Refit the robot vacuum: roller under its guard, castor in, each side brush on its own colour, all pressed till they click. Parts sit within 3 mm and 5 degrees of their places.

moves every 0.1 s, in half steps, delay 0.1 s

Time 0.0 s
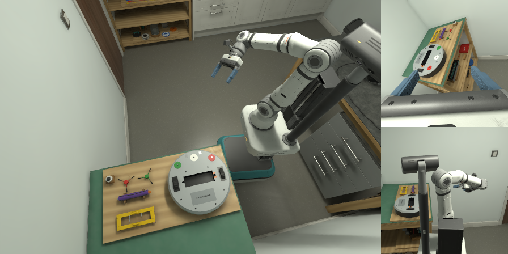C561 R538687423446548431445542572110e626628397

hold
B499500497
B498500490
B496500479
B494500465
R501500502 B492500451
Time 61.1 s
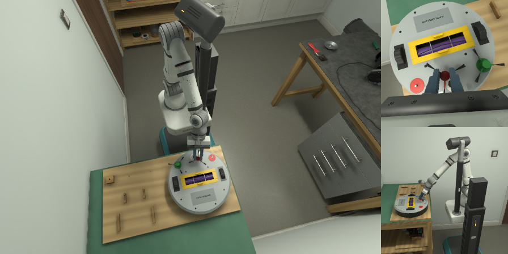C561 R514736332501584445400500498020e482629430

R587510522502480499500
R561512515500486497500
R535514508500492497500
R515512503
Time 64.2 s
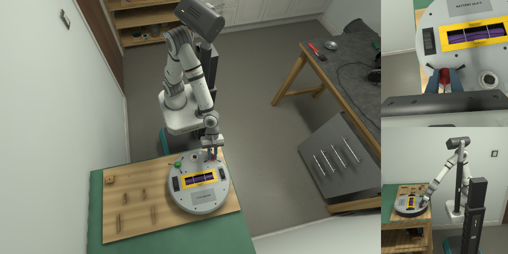C561 R531743336508584446401500485021e489631425

hold
hold
hold
R498488501
R500464500
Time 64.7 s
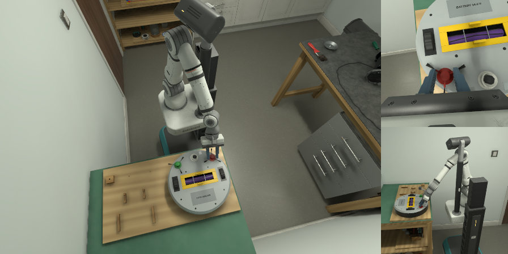C561 R531742336508584446401500485036e489631425

R499436508
R498414523
R495406538500500500534
R492406548
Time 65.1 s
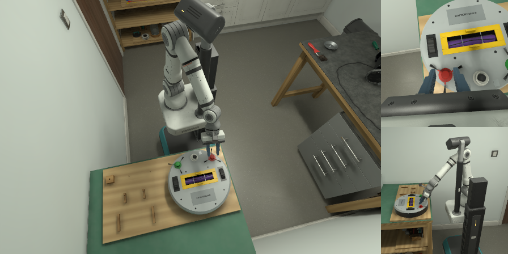C561 R531731337508584446401500485036e484629433

R492416548
R494432541
R497454528
hold
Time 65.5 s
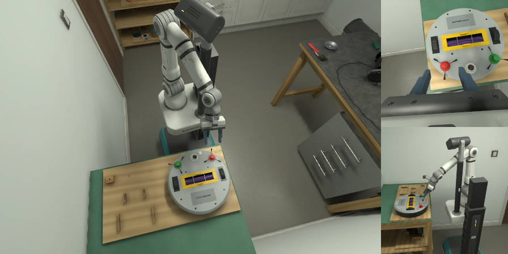C561 R529714347508584446401500485063e474627447

R500496503
hold
hold
hold
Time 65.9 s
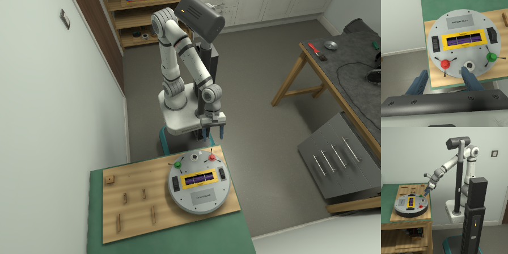C561 R529711348508584446401500485070e473627449

hold
hold
hold
hold
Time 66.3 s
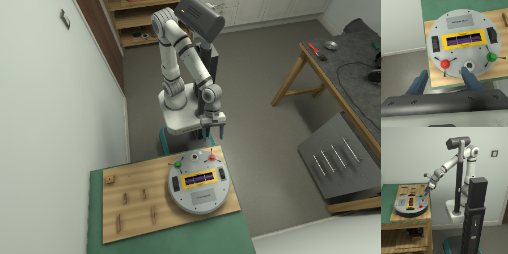C561 R529711348508584446401500485070e473627449

hold
hold
